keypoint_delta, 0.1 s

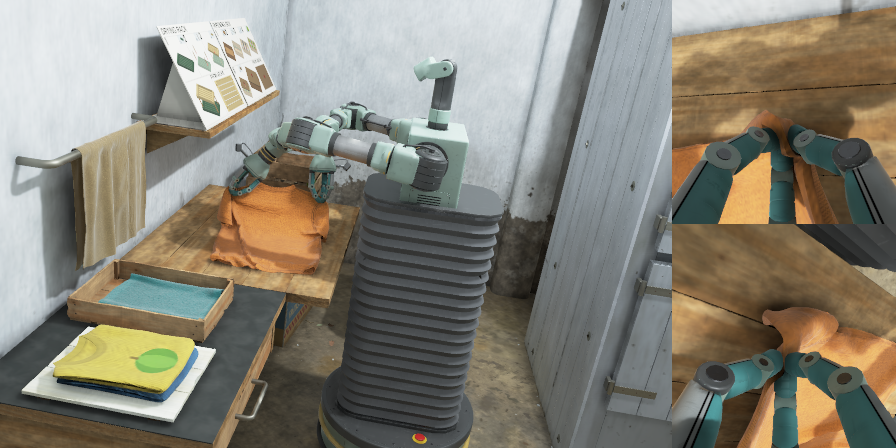R 27 674 2042, 6 95 -29, -19 -28 -94, 0, tips 0 -8 147, 5 6 148, -6 5 147. L -270 674 2029, -62 78 -7, -27 -12 95, 0, tips 0 9 148, 5 -5 148, -5 -5 148. Base. Camera 1593, 4 35 94, 99 -11 0

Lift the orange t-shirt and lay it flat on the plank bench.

R499512516507511535494490463t500528481i469479469m533480469 L499512516490496540511505460t500470479i468521469m534521467 B500500500
